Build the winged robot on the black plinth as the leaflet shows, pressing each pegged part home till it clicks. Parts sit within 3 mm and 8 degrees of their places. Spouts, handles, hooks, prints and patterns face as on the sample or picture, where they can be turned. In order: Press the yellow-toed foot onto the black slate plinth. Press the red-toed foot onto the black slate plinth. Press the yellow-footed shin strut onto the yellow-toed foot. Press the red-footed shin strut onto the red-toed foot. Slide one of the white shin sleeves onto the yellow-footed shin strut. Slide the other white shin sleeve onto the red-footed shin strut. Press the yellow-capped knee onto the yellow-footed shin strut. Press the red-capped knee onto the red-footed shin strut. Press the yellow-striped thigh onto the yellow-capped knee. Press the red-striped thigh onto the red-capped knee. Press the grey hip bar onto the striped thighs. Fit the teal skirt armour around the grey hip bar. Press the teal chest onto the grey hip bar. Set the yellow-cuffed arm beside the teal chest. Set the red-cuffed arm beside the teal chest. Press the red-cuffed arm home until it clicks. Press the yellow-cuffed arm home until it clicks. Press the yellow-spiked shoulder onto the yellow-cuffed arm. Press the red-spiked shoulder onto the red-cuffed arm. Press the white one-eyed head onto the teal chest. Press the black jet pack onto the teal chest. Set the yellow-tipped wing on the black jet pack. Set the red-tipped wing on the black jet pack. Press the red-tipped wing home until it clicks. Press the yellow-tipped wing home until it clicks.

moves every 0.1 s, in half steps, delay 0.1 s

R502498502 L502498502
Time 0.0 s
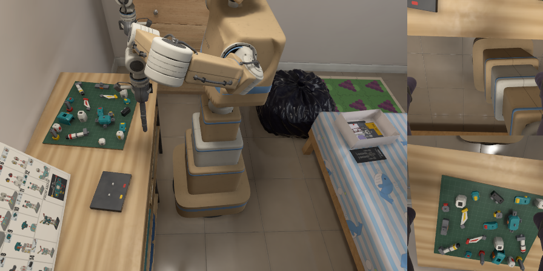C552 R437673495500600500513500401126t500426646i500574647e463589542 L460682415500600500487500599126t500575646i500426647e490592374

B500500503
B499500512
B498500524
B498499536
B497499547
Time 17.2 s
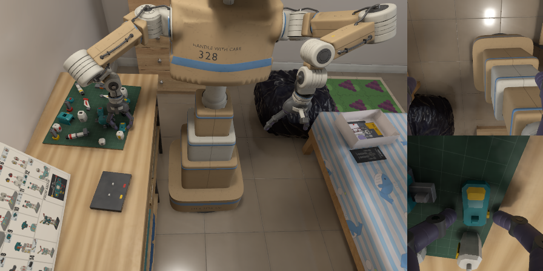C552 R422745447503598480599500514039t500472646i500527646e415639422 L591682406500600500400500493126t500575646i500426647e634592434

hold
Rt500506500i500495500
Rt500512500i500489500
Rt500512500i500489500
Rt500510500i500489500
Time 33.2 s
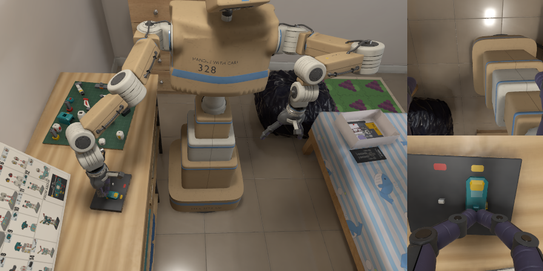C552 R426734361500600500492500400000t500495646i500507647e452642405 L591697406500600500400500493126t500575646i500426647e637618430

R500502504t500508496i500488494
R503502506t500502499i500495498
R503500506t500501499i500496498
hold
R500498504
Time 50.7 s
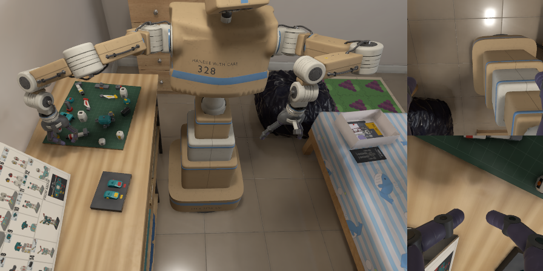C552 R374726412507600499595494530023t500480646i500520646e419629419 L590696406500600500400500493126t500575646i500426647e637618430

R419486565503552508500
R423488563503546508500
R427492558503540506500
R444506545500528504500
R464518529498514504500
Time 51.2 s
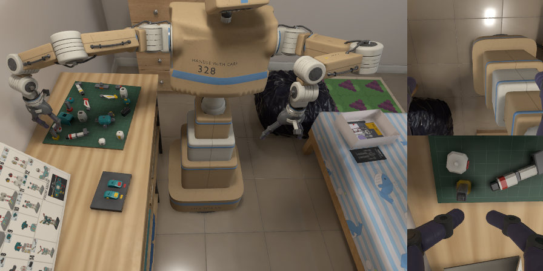C552 R353724428501600500599499488023t500480646i500520646e404629434 L590696406500600500400500493126t500575646i500426647e637618430

R481512516500506504500
R497502506
hold
hold
R502496500500470500500
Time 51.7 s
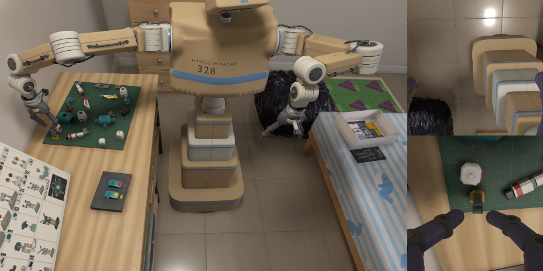C552 R350727430500600500599500484023t500480646i500520646e401632437 L591697406500600500400500493126t500575646i500426647e637619430

R502496500500440500500
R504494502500428500500
R504494502498428500500
R504494502500428500500
R504496502500428500500
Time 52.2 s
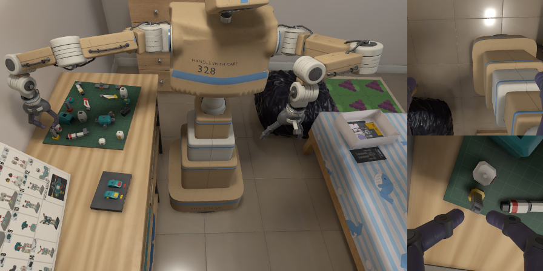C552 R350727430500600500593500537023t500480646i500520646e401635436 L590696406500600500400500493126t500575646i500426647e637618430

R504496502500428500500
R504494504500428500500
R504494502500428500500e500506498
R504494502500428500500
R504496502498428500500e500496502
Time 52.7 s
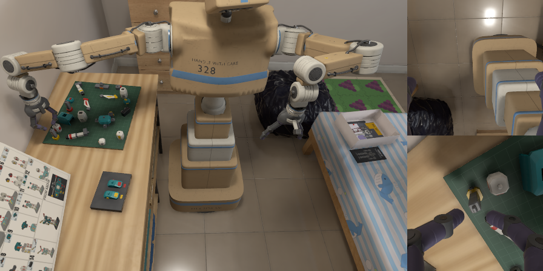C552 R350726430500600500550500587023t500480646i500520646e401638435 L590696406500600500400500493126t500575646i500426647e637618430

R504496502500432500500
R504494502500458500500
R502494502
hold
hold
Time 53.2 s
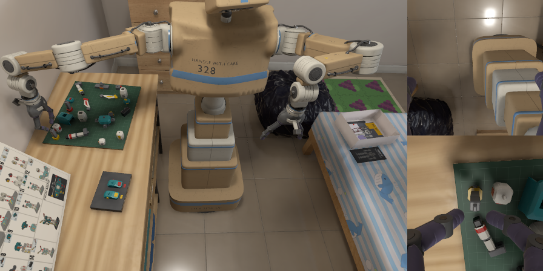C552 R351726430500600500514500599023t500480646i500520646e402638435 L590696406500600500400500493126t500575646i500426647e637618430

R502520502
R502544502
R500546502
R502534502
R502516502
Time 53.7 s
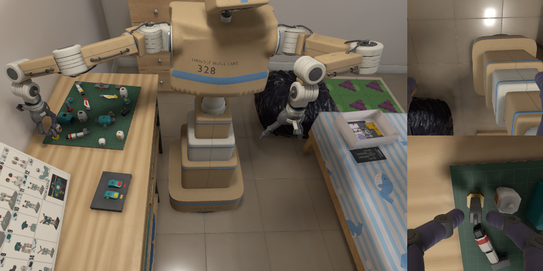C552 R350734430500600500514500599023t500480646i500520646e400643436 L590696406500600500400500493126t500575646i500426647e637618430

hold
hold
Rt500504500i500496500
hold
Rt500505500i500496500
Rt500504500i500496500
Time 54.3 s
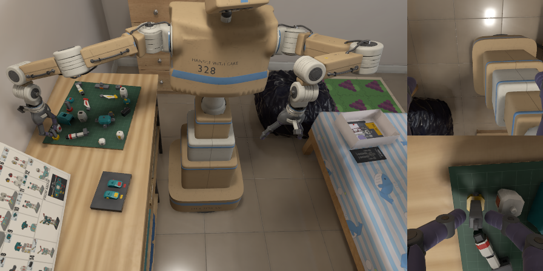C552 R350736429500600500514500599018t500483646i500517646e400644436 L590696406500600500400500493126t500575646i500426647e637618430

Rt500504500i500496500
Rt500505500i500496500
Rt500507497i500489496
Rt500523487i500466479
Rt500536474i500450458
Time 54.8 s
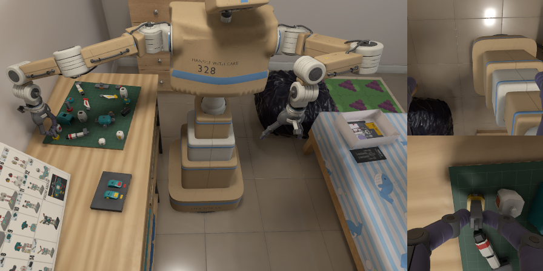C552 R350736429500600500514500599009t500488646i500514647e400644436 L590696406500600500400500493126t500575646i500426647e637618430

Rt500539470i500447451
hold
Rt500537472i500447451
hold
hold
R512478495500496500500
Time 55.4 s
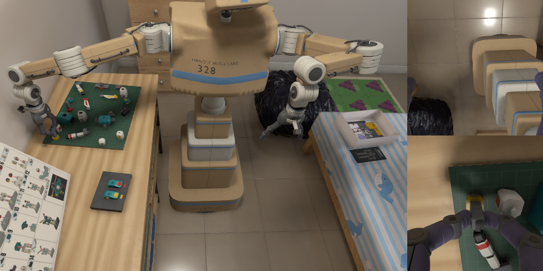C552 R350736429500600500514500599006t500490644i500513645e400644436 L590696406500600500400500493126t500575646i500426647e637618430

R525458484500490500500
R549458462500478500500
R567468444500468500500e561472437
R579478433500460500500e569470438
R579482435500454500500e571476444
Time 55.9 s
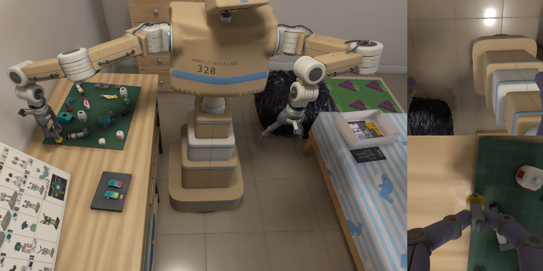C552 R361729420500600500496500600006t500490644i500513645e409639426 L591697406500600500400500493126t500575646i500426647e637618430

R579486435500450500500e574492448
R579486433500448498500e569494456
R581486433500446498500e567484464
R579488435500446500500
R579486433500444500500
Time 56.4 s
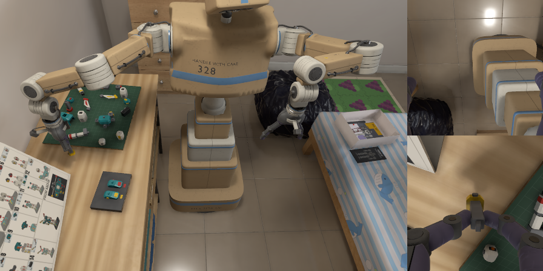C552 R382726401500600500451500587006t500490644i500513645e428634413 L590696406500600500400500493126t500575646i500426647e637618430

R581486433500444498500
R581486433500444498500e559492483
R579488435500446500500e549484490
R578486431498446500500e545488492
R578486431498448500500e540502493
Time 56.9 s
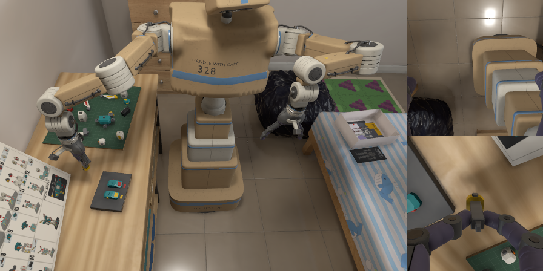C552 R402723383500600500414500552006t500490644i500513645e445632407 L590696406500600500400500493126t500575646i500426647e637618430

R577486435500452500500
R579488435500456500500
R575496439500462498500
R567504444498468498500
R543518464498480500500
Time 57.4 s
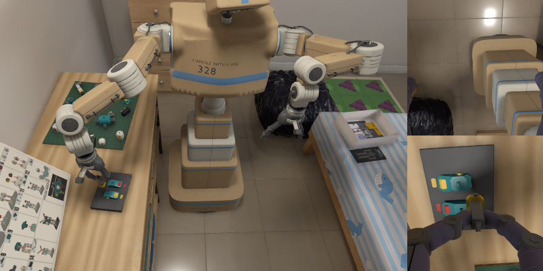C552 R422722365500600500401500514006t500490644i500513645e454633406 L591697406500600500400500493126t500575646i500426647e637618430

R525526482
R510518495
R502504502498500498500
hold
hold
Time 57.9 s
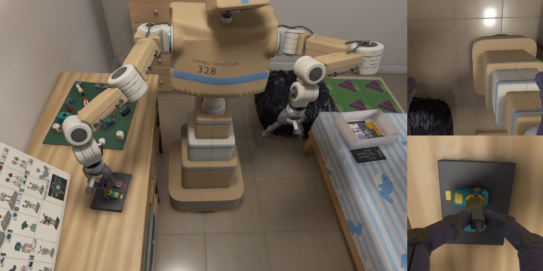C552 R427726361500600500400500508006t500490644i500513645e454637405 L591696406500600500400500493126t500575646i500426647e637618430

Rt500536473i500447449
hold
hold
R501498506
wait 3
R501498506500500498500
R499500508498500496500
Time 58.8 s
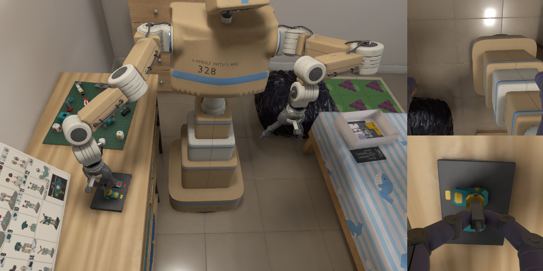C552 R426726361501600499400501508006t500490644i500513645e454637405 L591697406500600500400500493126t500575646i500426647e637618430

R499504506
R500508504
R502508504
R502508504
hold
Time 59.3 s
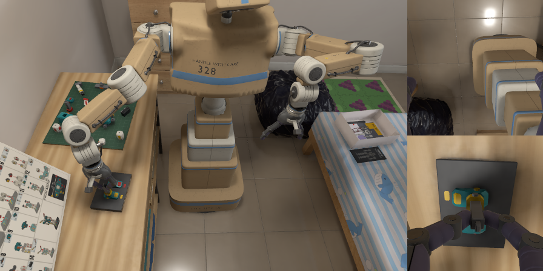C552 R426728361502600499400502508006t500490644i500513645e453639405 L591697406500600500400500493126t500575646i500426647e637618430

hold
hold
R502500504
R502506504
R500508504
R501512506
